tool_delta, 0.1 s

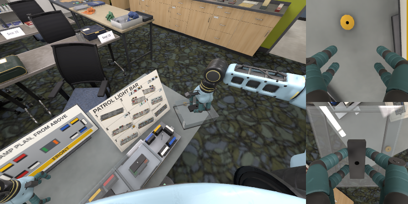R 222 471 332, 0 100 1, -27 -1 96, 24, tips 19 -20 130, 19 20 130, -19 20 130, -19 -20 130. L -475 617 -6, 1 100 0, -48 0 88, 70, tips 19 43 131, 19 -43 131, -19 -44 131, -19 43 131. Base. Camera 1531, 0 79 61, 100 0 0

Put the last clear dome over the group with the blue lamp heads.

R582477498501500472485t500514495i500479491m500479491r500521491 L540481517500501492499t500500500i500500501m500500501r500500500 B500500500
